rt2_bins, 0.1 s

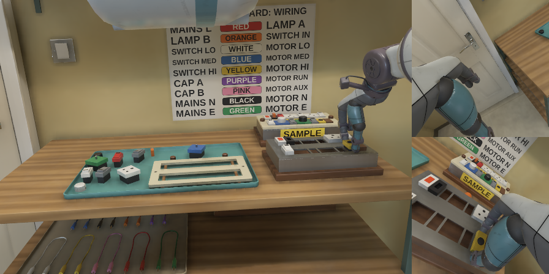R 663 -612 81, 0 -1 -100, 100 0 0, 24, tips 22 26 153, 22 87 154, 9 56 79. L 459 576 292, 0 0 -100, -100 0 0, 119, tips 21 14 152, 30 -130 154, 6 -130 154. Base. Camera -235 -196 396, 95 -2 -30, -3 -100 -4

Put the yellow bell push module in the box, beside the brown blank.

0 128 128 129 128 128 128 233 127 117 131 126 139 131 128 128 128 128 128 128 128 128 128 0 128 128 128 128 128 128 128 128 128 128 128 128
